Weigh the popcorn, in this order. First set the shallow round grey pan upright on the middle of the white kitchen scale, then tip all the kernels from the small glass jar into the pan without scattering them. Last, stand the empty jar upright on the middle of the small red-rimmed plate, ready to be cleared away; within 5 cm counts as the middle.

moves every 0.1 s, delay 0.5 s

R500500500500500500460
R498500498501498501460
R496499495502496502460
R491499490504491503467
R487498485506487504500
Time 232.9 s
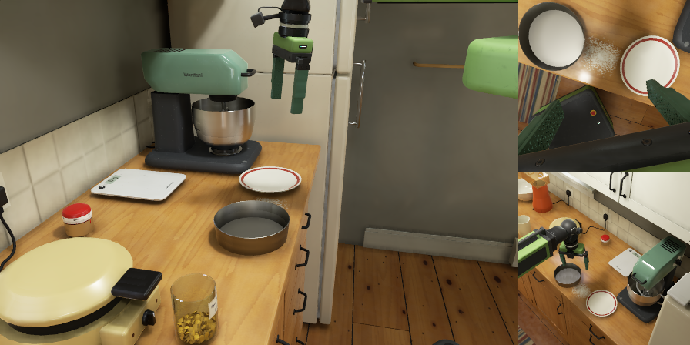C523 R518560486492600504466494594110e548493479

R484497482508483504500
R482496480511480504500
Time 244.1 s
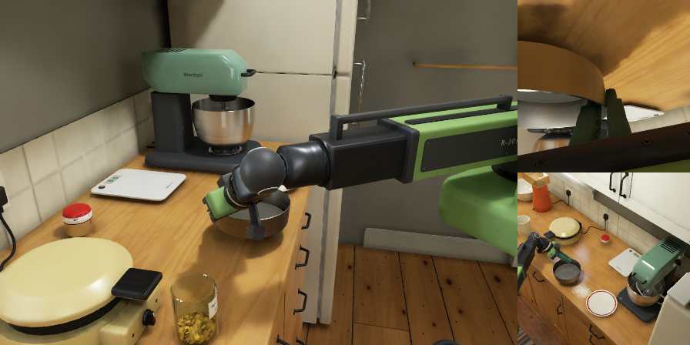C523 R481609444464566566418511444010e528564410

R472500524500488499500
R462499532500483500500
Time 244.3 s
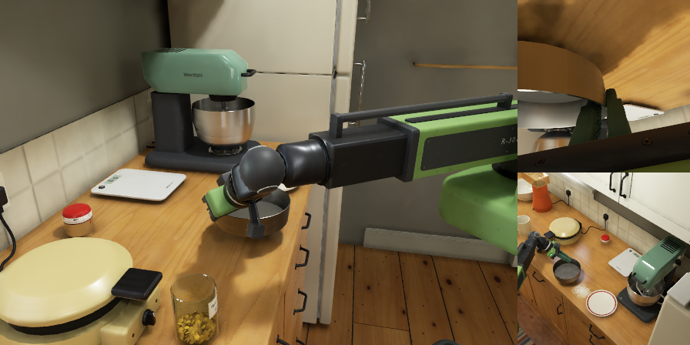C523 R481608444464566566418511444010e528564410

R453499539501480500500
R447499543501478500500
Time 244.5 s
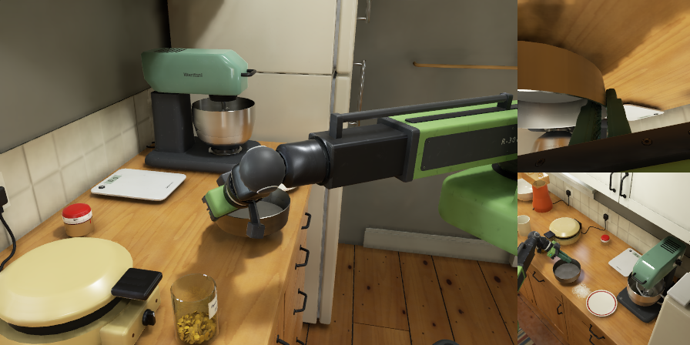C523 R480608444464566566418511444010e528564410

R445499545501476500500
R444499546501476500500
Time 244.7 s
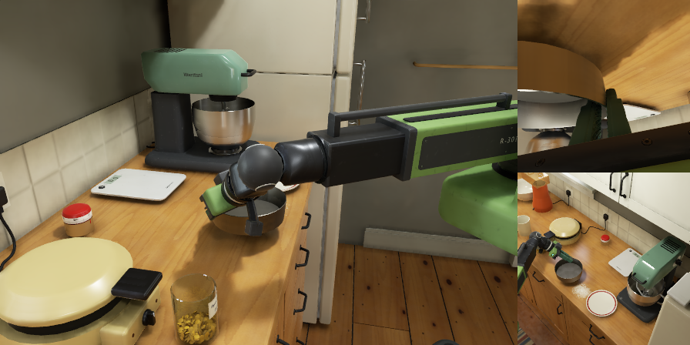C523 R477609447460567563421511439010e526564414

R445498546501476500500
R445498546501476500500
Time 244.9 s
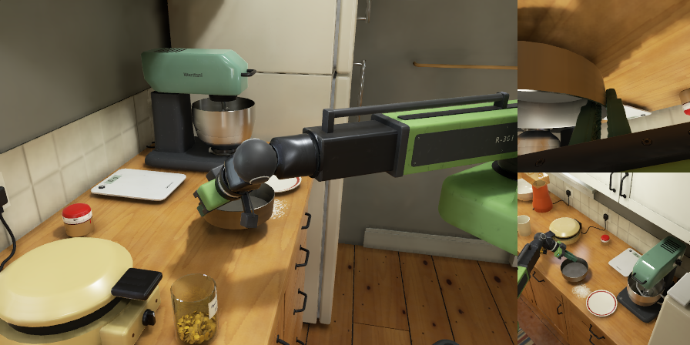C523 R469609453454567559428511431010e524564421

R445498546500476500500
R445498546500476500500
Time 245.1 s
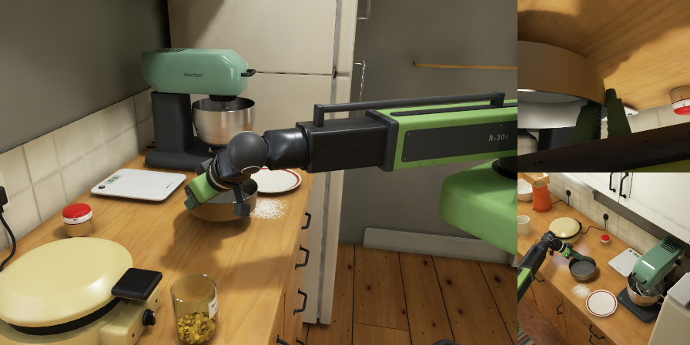C523 R463609458449567554435511425010e522564426

R446498545501476500500
R448499543501477501500
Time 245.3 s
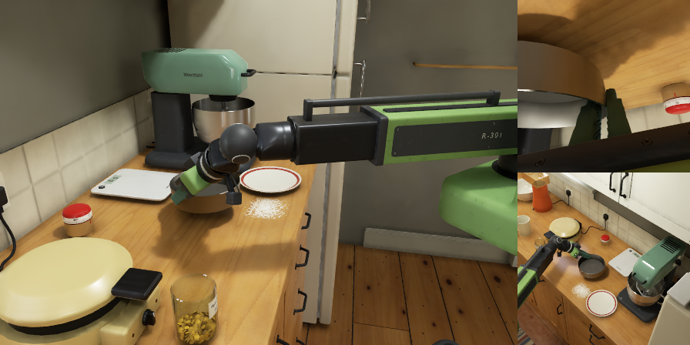C523 R451609467440567545449511415010e516564441

R454499539501479501500
R461499534501483501500
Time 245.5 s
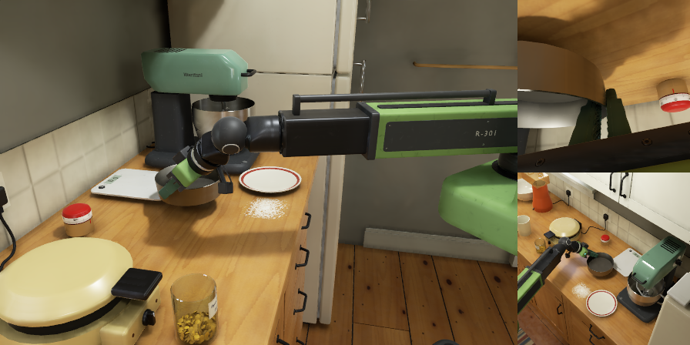C523 R443609474435567536461511409010e511564452

R470498526501487500500
R478498519501490500500
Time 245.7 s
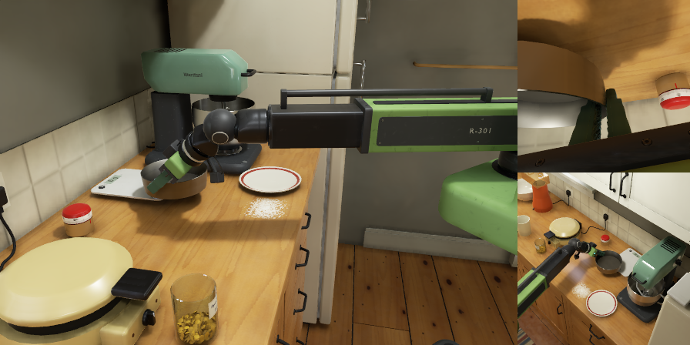C523 R434609482431567527474511404010e505564463

R487498511
hold
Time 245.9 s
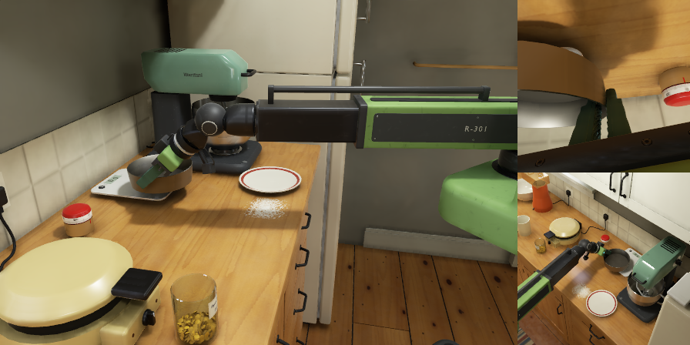C523 R426609488428567518486511402010e499564474

R498499502
hold
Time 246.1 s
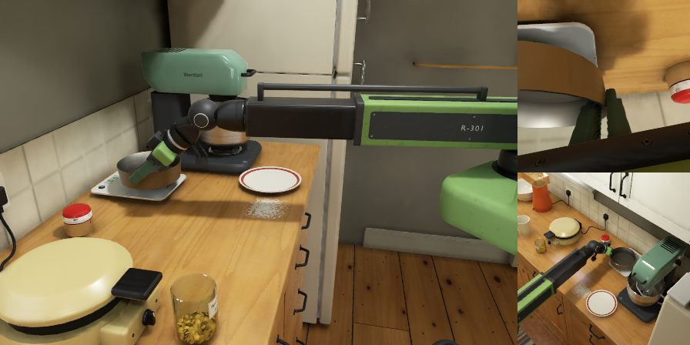C523 R420609493426567512494511401010e494564482

hold
R500500500
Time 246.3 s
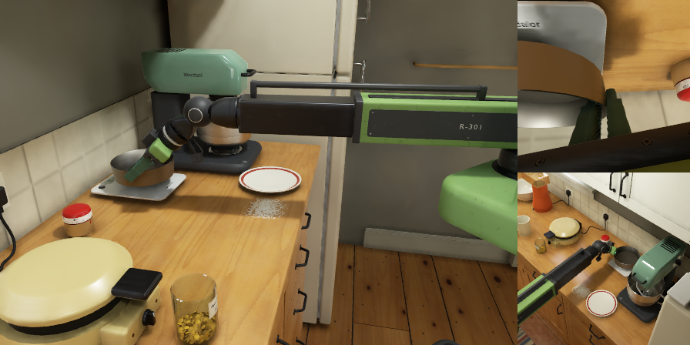C523 R417608495426567509499511401010e492564486

R500505500e502507500
R500513500e502515500
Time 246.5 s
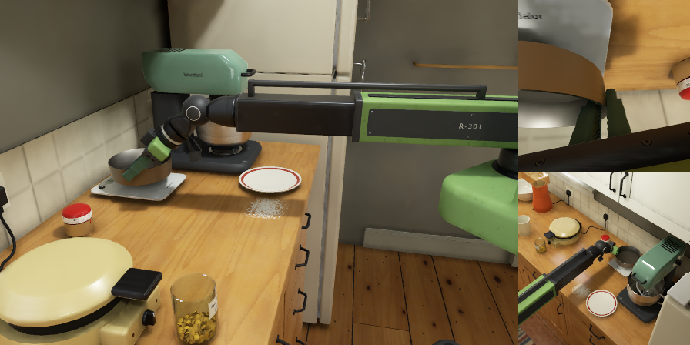C523 R417608495426567508499511401010e491564486

R500520500501500501500e502522500
R501522500e502524500
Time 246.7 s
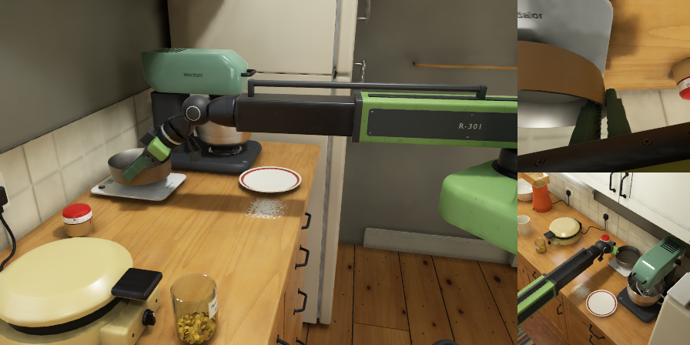C523 R417608495426567508499511401010e491564486

R501517500e501519500
hold
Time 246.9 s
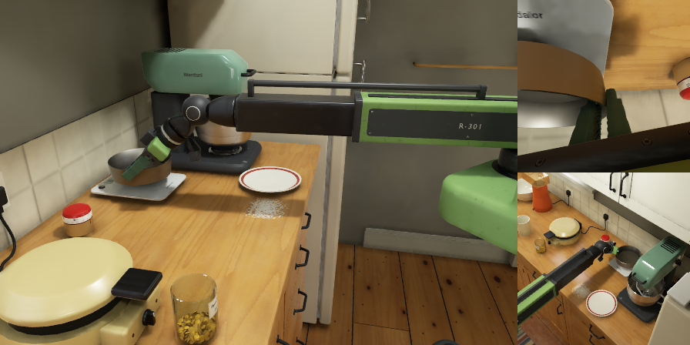C523 R417609495426567508499511401010e491564486

hold
R500502500
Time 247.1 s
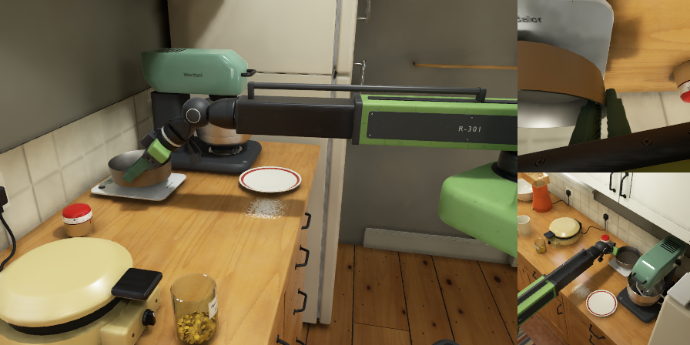C523 R417611495426567508499511401010e491567486

hold
hold
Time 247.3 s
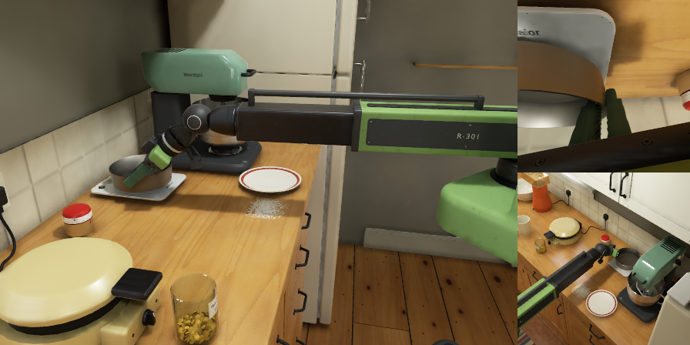C523 R417615495425566508499511401010e491571486

R499502500499500500526
hold
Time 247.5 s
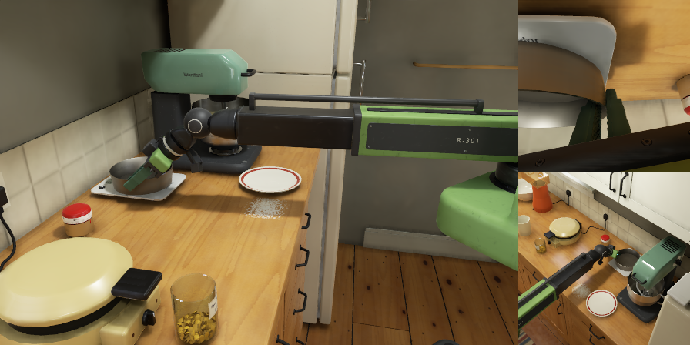C523 R417615495425566508499512401010e491571486

hold
hold
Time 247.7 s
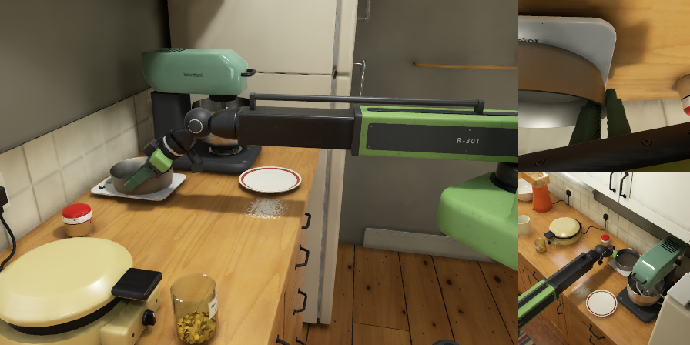C523 R417615495425566508499512401010e491571486

hold
hold
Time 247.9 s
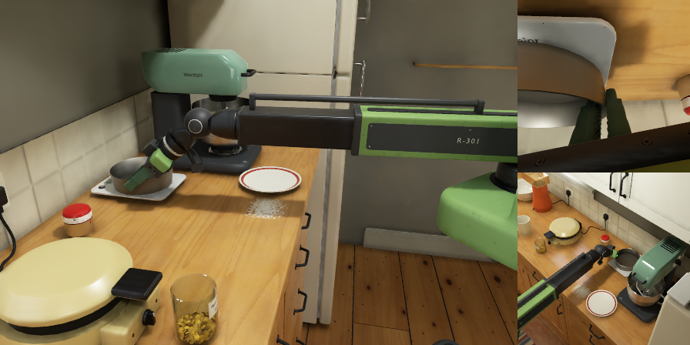C523 R417616495425566508499512401012e491571486

R501497500501500502500
R502492500501500505500
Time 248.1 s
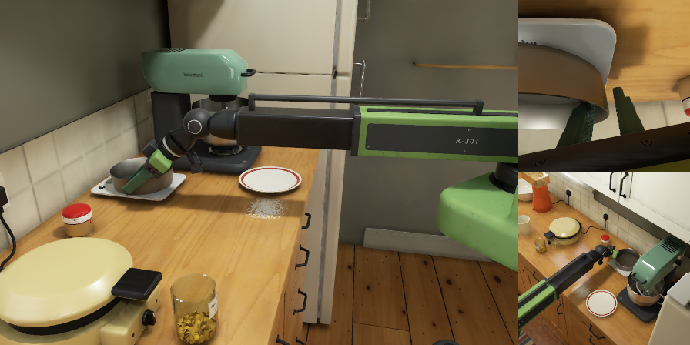C523 R417616495426566508499511401036e491572486

R505483498502500509514
R509473496502500515500
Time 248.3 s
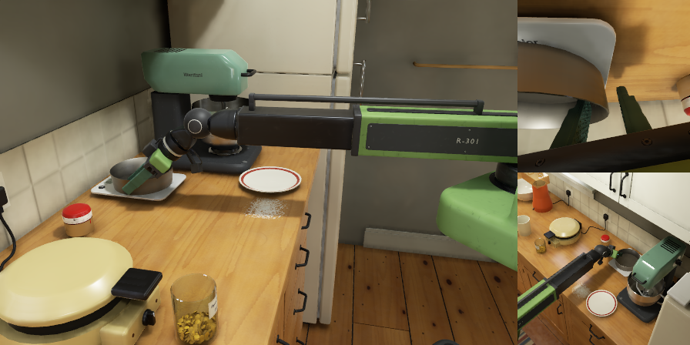C523 R417616495425566508499511401036e491572486

R518470486504499515500
R530478471506499510500
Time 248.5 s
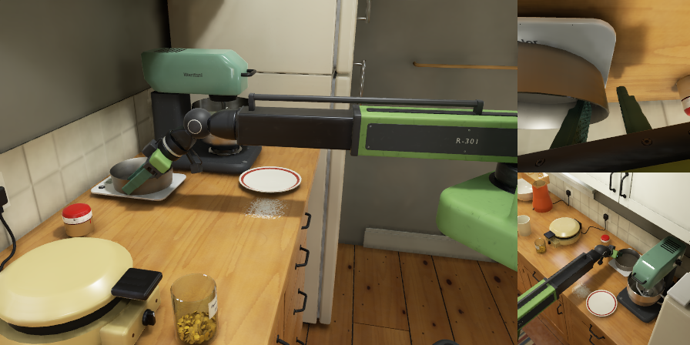C523 R417616495425566508499511401036e492572486

R540490457507499504540
R545500449507499498540
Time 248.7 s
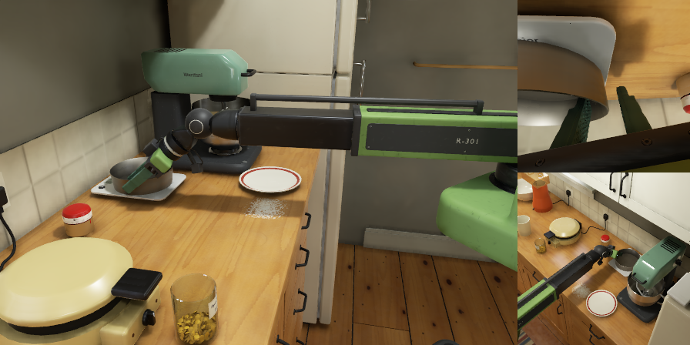C523 R417615495424564508499512401037e492572486

R547508446506499495536
R547512445504499493500
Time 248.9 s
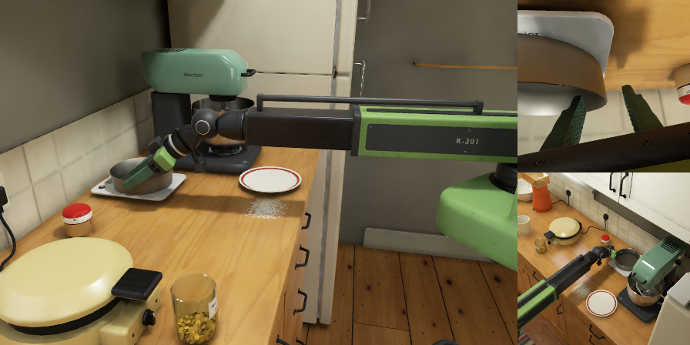C523 R419609494417556509498513401050e499572484

R547514444503500493500
R546515443501500492500
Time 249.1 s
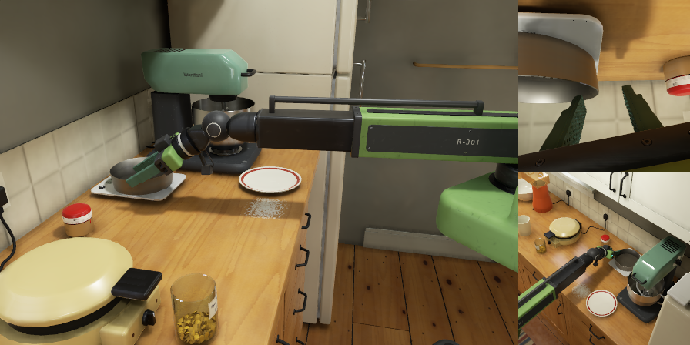C523 R425607488416552511498517401064e507572478

R546515443500500492500
R546514443499500492500
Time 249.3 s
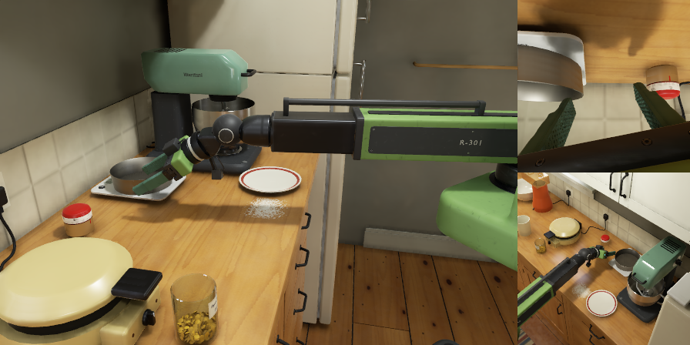C523 R431607482416553512499520402086e510571474

R546513443499500493500
R545511442498500494500
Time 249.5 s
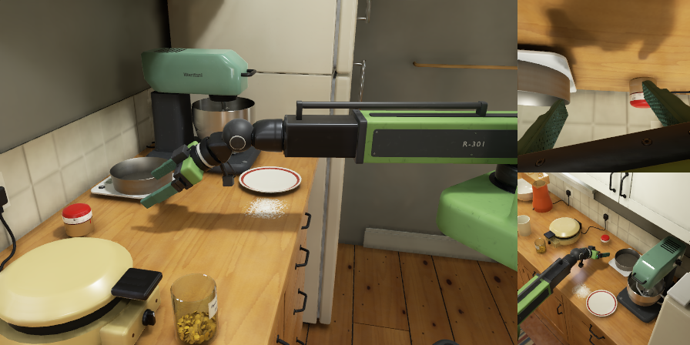C523 R440609471419556513500523403100e520571462

R545510441497500495500
R545508441497500495500
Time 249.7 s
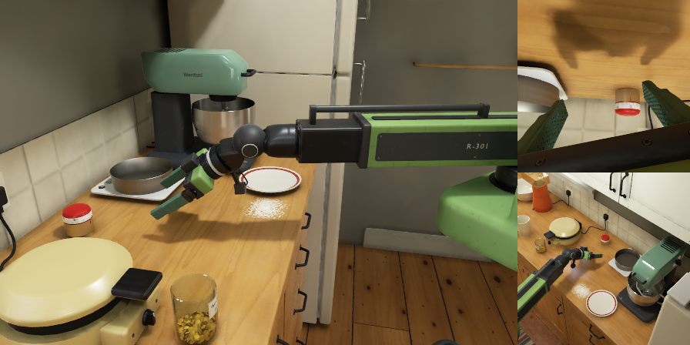C523 R448612461421559514501523403100e526572454

R544507440496500496500
R543506439496499497500
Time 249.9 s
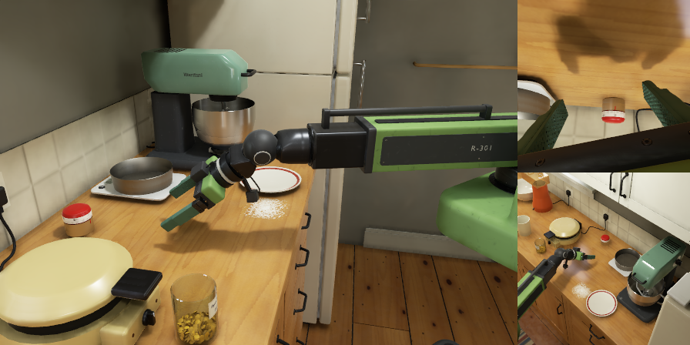C523 R455614452423562514501523403100e532572446

R542505439495499498500
R542504438495499499500
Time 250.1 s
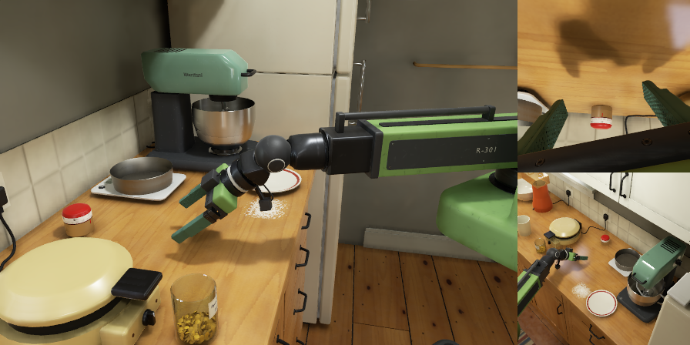C523 R463615443425565513502522402100e538572439

R540503437494500499500
R537502435494500500500
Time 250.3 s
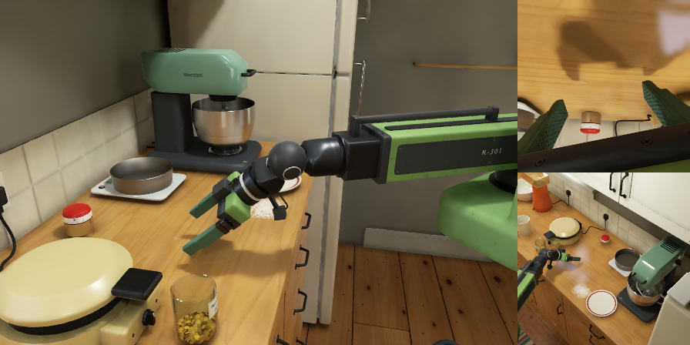C523 R470616433426566512502520402100e544572432

R531500433493500501500
R526498432492499502500
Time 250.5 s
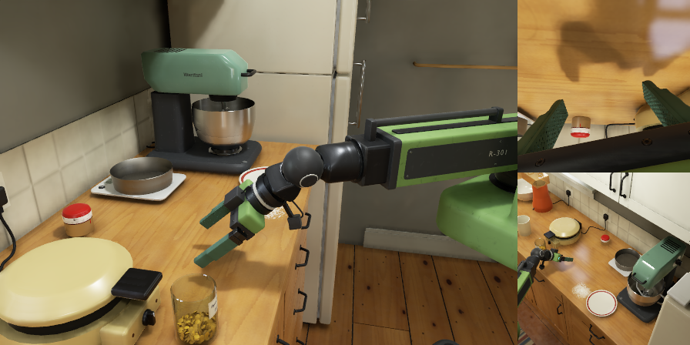C523 R477617424427568510503518402100e550571425

R519497435492499503500
R513496441492499503500
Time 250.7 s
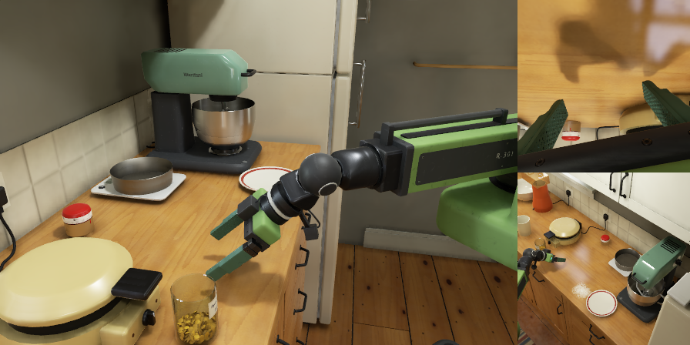C523 R482617416427568509503516401100e553571422

R509496452493500503500
R506496463494500502500
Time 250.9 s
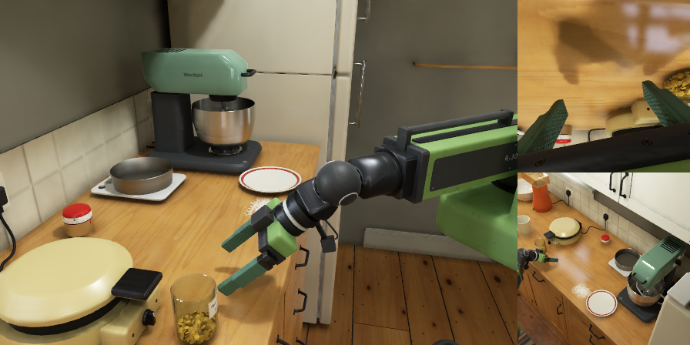C523 R489617403427568506502512401100e560571411

R504497476
hold
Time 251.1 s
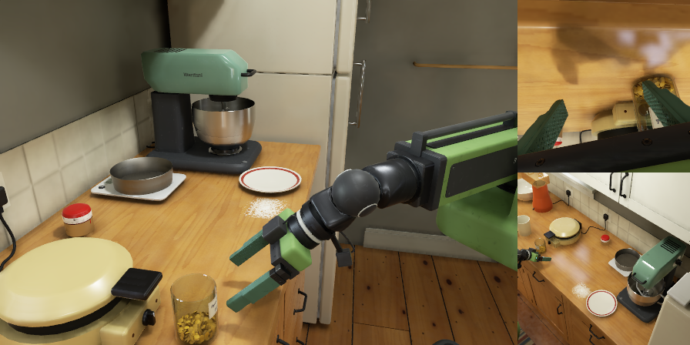C523 R493616393426567503502508400100e564572404

R500499495499499500500
hold
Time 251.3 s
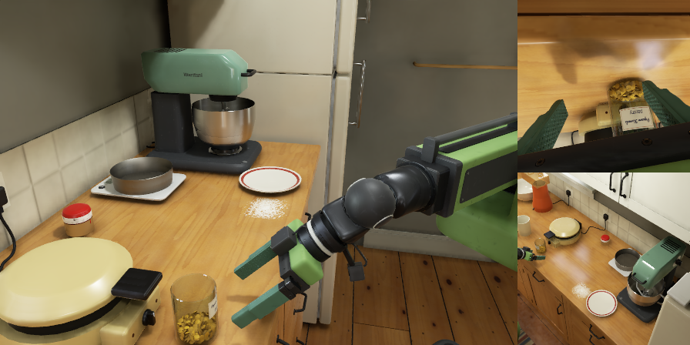C523 R495616384425566501502504400100e566572398

hold
R500500500
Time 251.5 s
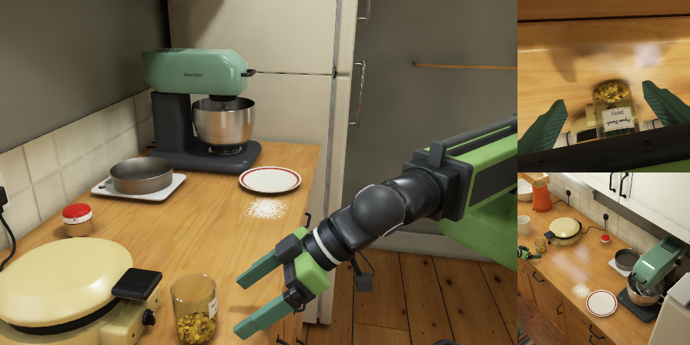C523 R496616380424565500502502400100e566572396

R499500500
R493501500
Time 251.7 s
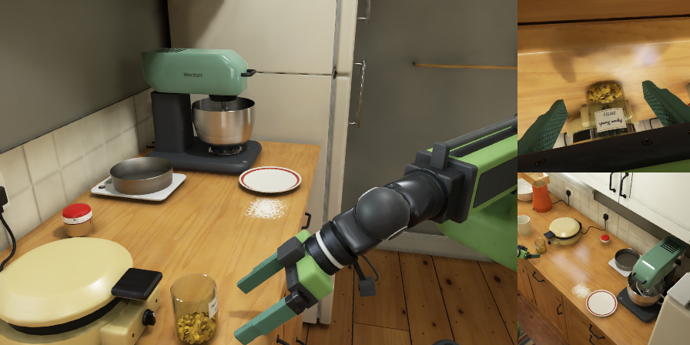C523 R496615378424565499502500400100e567572394

R485501501500500499500
R473502502500500498500
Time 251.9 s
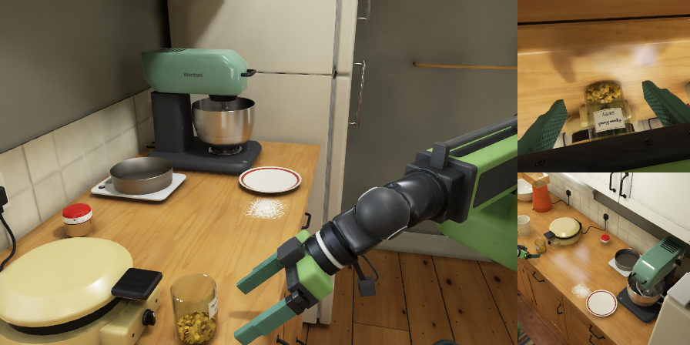C523 R496615378424565498503500400100e567572394

R464503502
R461503502500500498500
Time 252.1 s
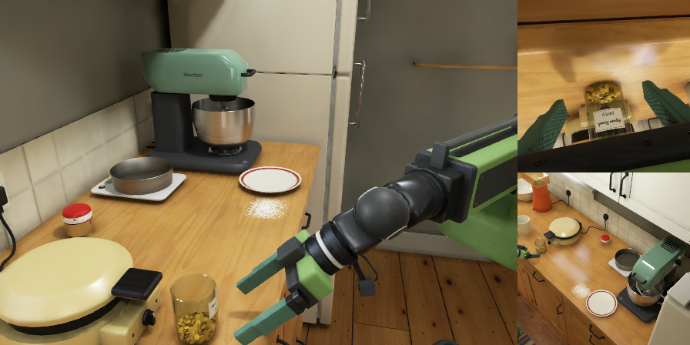C523 R496615378424565498503500400100e567572394

R463503502
R467502502500500499500
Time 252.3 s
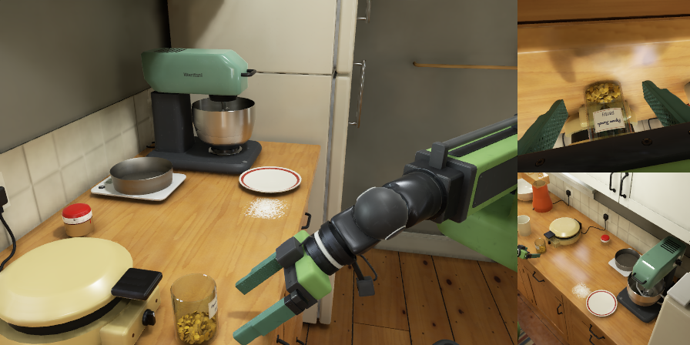C523 R494615378424565498503500400100e565572394

R472501501500500499500
R476501501
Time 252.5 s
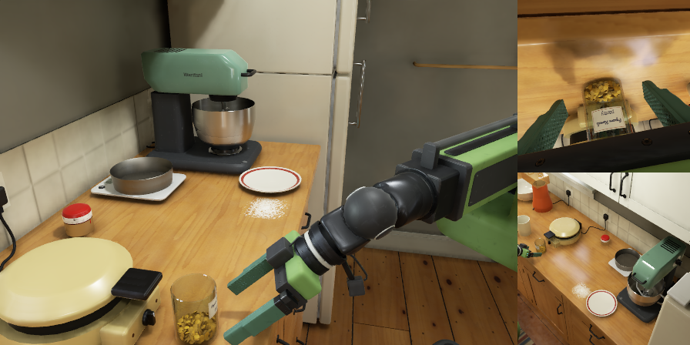C523 R489616378425566498503500400100e559572394

R481500500
R488500500
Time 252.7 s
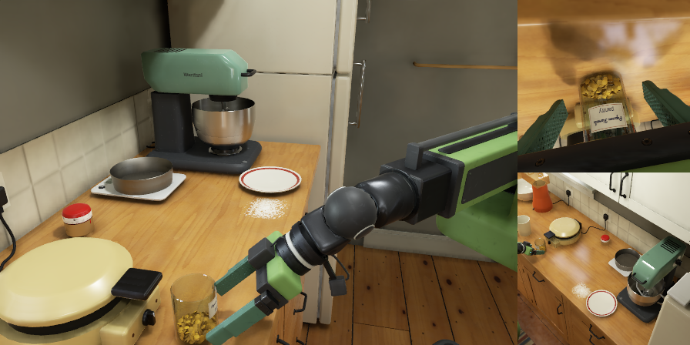C523 R483617378426567498503500400100e553572394

hold
hold
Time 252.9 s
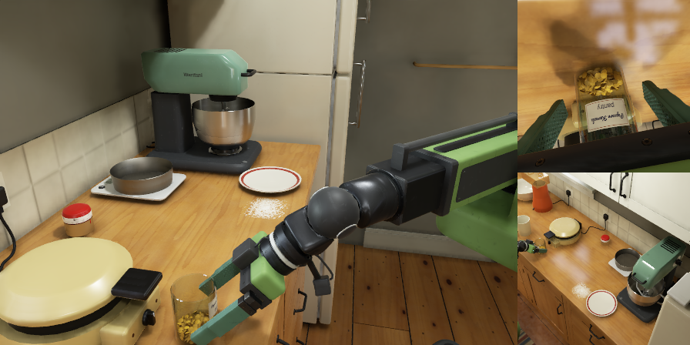C523 R478617378426567498503500400100e548572393

R499499500
hold
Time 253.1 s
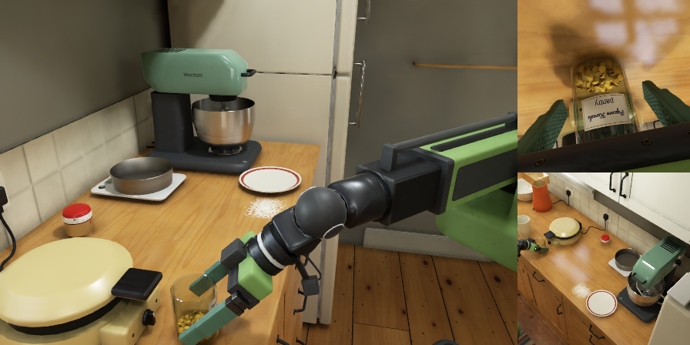C523 R474617379426567498503500400100e545572393

hold
R500500500500500500460
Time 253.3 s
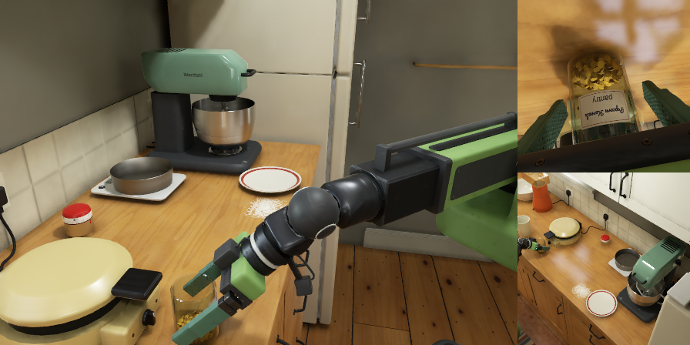C523 R473617378426568498503500400100e543572393

R500500500500500500460
R500500500500500500460
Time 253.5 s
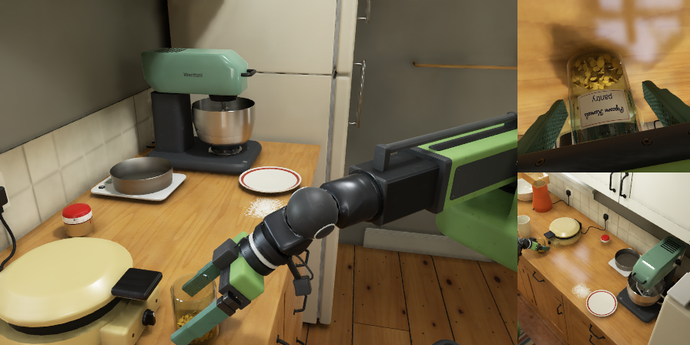C523 R473617378426567498503500400100e543572393

R500500500500500500460
R500500500500500500460
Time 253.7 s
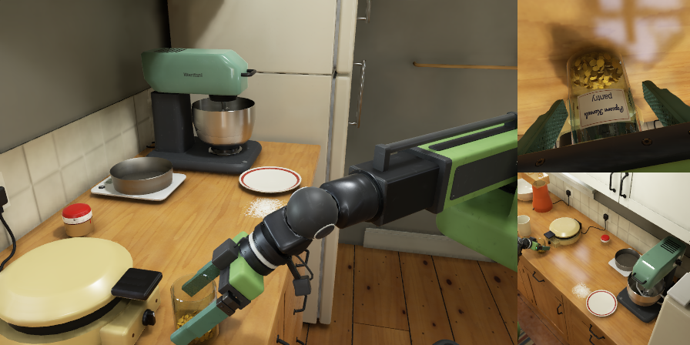C523 R473617378426567498503500400100e543572393

R500500500500500500490
R500497500500500501490
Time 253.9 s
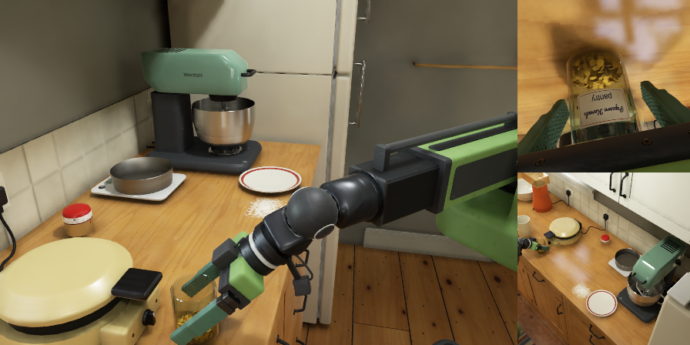C523 R473617378426567498503500400081e543572393

R500492500500500504490
R503484501500500508500
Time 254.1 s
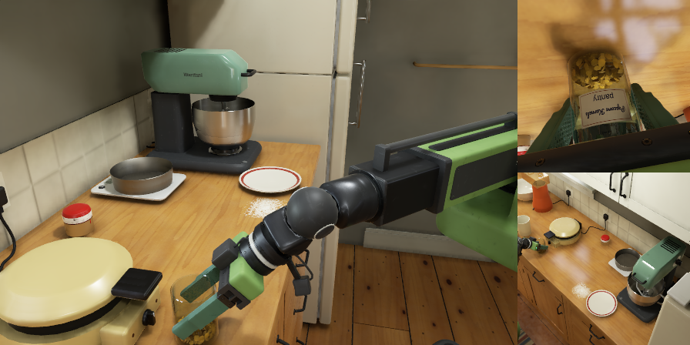C523 R473617378426567498503500400069e543572393

R508478501500500512500
R511476500499500512500
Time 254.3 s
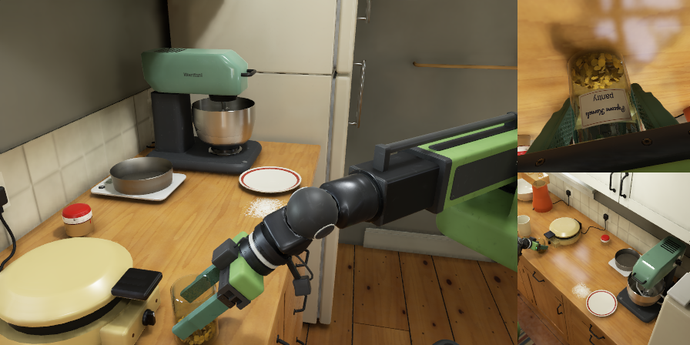C523 R473617378426567498503500400069e543572393

R511478500499500511500
R508483500500500508500
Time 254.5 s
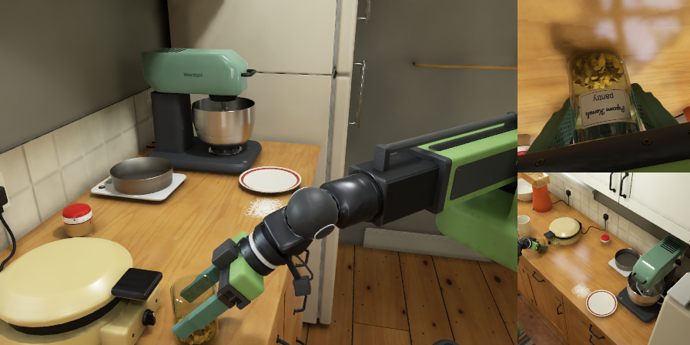C523 R472616378425566498503500400069e544572393

hold
hold
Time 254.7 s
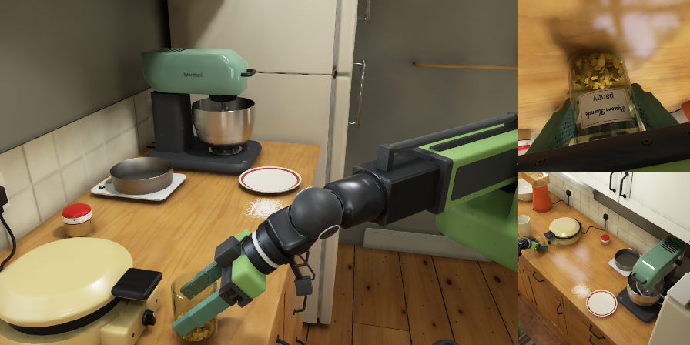C523 R473613379422562498503500400069e547572393

hold
hold
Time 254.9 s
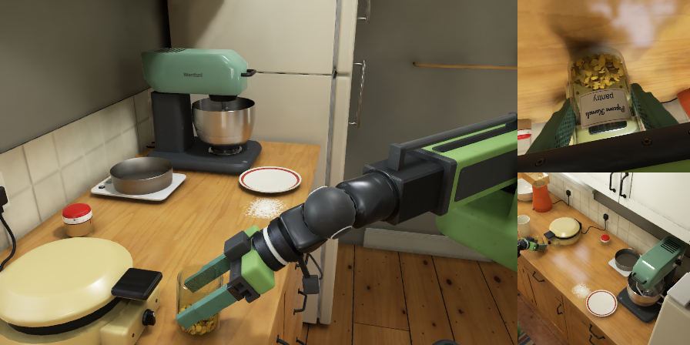C523 R475610378418557498502500400069e551572394

hold
hold
